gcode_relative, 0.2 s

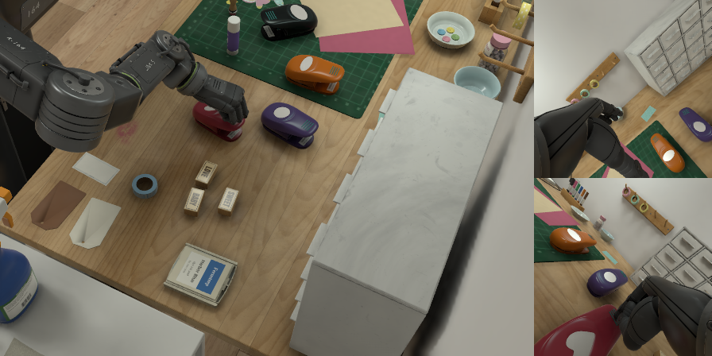R 478 33 56, 24 6 -97, 93 26 25, 0, tips 18 37 68, 15 39 104, 5 36 63, -8 33 56, -19 33 50. L 518 234 326, 0 0 -100, -100 0 0, 81, tips 13 10 103, 18 -89 104, 3 -90 105, -11 -90 102, -24 -88 86. Camera 839 -762 1095, -19 55 -82, 90 43 8

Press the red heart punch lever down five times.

T1 G91 G1 X1.3 Y-0.6 Z-16.6
T1 M100 (index) 0.8 -1.1 0.4
T2 G91 G1 X-0.2 Y-0.4 Z0.2
